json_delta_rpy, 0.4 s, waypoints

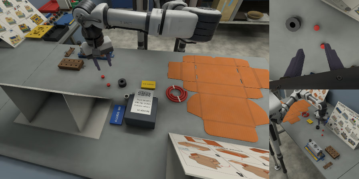R 593 -251 120, 0 -1 -100, 60 -80 1, 44. Base. Camera 996 -6 524, -57 -16 -81, -18 98 -7

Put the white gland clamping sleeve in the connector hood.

{"arm": {"position": {"x": 59.8, "y": 66.1, "z": -0.8}, "rotation": {"roll": 0.4, "pitch": 0.4, "yaw": 34.4}}, "base": {"forward": -0.1, "left": 0.0, "turn_left": 0.0}}
